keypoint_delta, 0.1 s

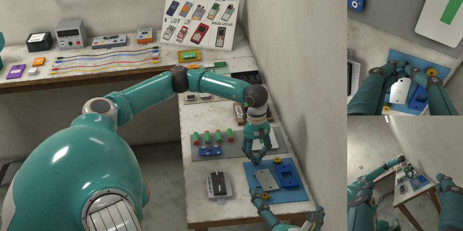R 168 713 759, 7 7 99, 90 42 -10, 126, tips 0 -75 146, 12 74 147, -12 74 147. L 177 959 1257, 0 100 -1, 95 1 30, 0, tips 0 7 145, 12 -8 147, -12 -3 144. Base. Camera 995, -6 52 85, 99 11 0

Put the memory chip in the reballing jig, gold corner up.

L500506500505500502496500499t500493497i500508497m500502499 B500500500
